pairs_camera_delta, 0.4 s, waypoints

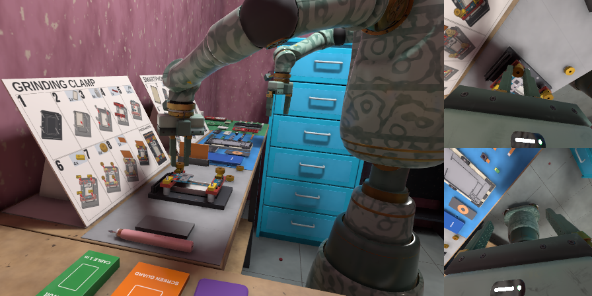R 224 -144 1171, -7 96 27, 70 -15 70, 110. L -109 34 753, -6 96 27, 94 -3 33, 22. Base. Camera 310, 7 -96 -27

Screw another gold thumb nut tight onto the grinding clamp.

R: position x=+0 y=+0 z=+0 | L: position x=+0 y=+0 z=-2 rotation rx=-3.6 ry=+53.0 rz=+14.9 grip=-10 | base forward=+0 left=+0 turn_left=+0.0
